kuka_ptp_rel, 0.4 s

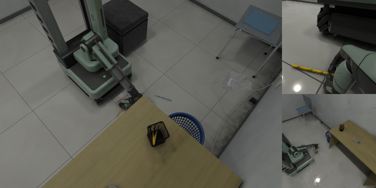R joints -5 54 104 98 -25 -93 -167, 442 -80 -3, 8 -46 -88, -99 -16 0, 0, tips 18 36 105, 19 54 108, 6 44 66, -10 41 59. Torso joints 14. Camera 1054 -527 1624, -32 37 -87, 72 69 3

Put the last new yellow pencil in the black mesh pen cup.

PTP_REL {A1 -0.02, A2 0.55, A3 -2.0, A4 -2.0, A5 0.00, A6 -0.51, A7 -0.22}
SET_middle({middle_x 0.1, middle_y 0.0, middle_z 1.1})
SET_ring({ring_x 0.0, ring_y 0.0, ring_z 1.1})
SET_torso({t1 35.8})
